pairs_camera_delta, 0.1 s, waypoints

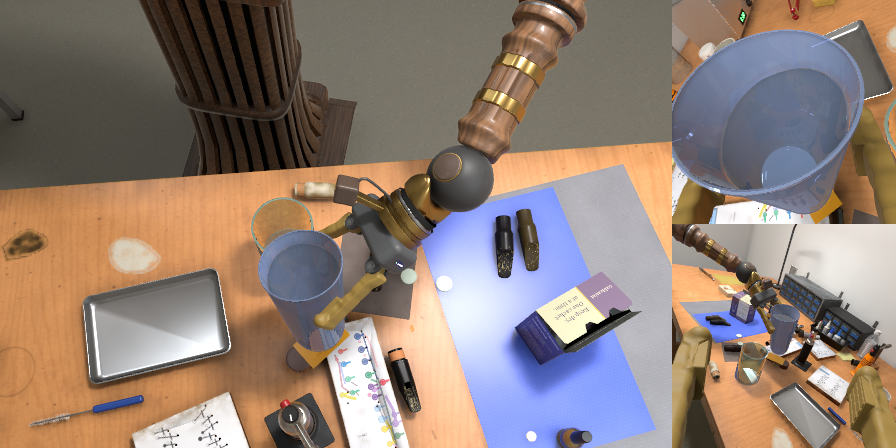R -406 -265 664, 84 54 -10, -54 77 -35, 100. L -26 70 735, -76 57 31, -34 -75 56, 86. Camera 1774, -1 -36 -93

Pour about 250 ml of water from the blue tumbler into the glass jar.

R: position x=+0 y=-1 z=+0 rotation rx=+0.0 ry=-0.1 rz=+0.1 | L: position x=-5 y=-12 z=+15 rotation rx=-10.9 ry=+4.1 rz=-1.1 grip=-13
